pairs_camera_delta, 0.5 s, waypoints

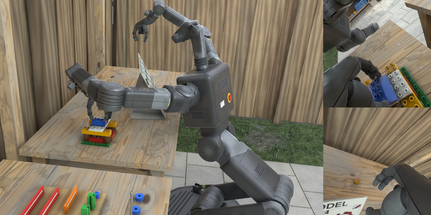R -127 -412 1948, -7 92 38, -87 -24 42, 44, tips 15 17 124, 24 76 125, 6 76 126, -10 40 66, -22 40 59. L -285 46 1456, -6 92 38, -99 -11 11, 51, tips 15 -16 124, 23 -79 125, 6 -85 126, -10 -40 66, -21 -39 60. Base. Camera 724, 6 -92 -38

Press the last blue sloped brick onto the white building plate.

R: position x=+0 y=+0 z=+0 grip=-1 thumb thumb_x=+0 thumb_y=+0 thumb_z=+0 index index_x=+0 index_y=+0 index_z=+0 ring ring_x=+0 ring_y=+0 ring_z=+0 little little_x=+0 little_y=+0 little_z=-1 | L: position x=+2 y=-4 z=-1 rotation rx=+0.3 ry=-0.6 rz=+0.1 grip=-10 thumb thumb_x=+0 thumb_y=-6 thumb_z=+0 index index_x=+1 index_y=+10 index_z=+0 middle middle_x=+0 middle_y=+0 middle_z=+0 ring ring_x=+0 ring_y=+0 ring_z=+0 little little_x=+0 little_y=+0 little_z=+0 | base forward=+0 left=+0 turn_left=+0.0
